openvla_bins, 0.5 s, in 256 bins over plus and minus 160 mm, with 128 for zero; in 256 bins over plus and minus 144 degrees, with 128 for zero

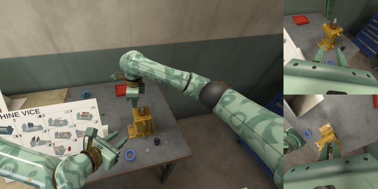R -33 42 564, 0 72 69, 6 -69 72, 12. L -85 168 472, 46 -16 87, 85 36 -39, 36. Base. Head -13 44. Camera 622, 0 -72 -69

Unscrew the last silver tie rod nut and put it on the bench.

165 164 89 128 151 150 19 128 128 128 128 128 128 84 128 128 128 128 128
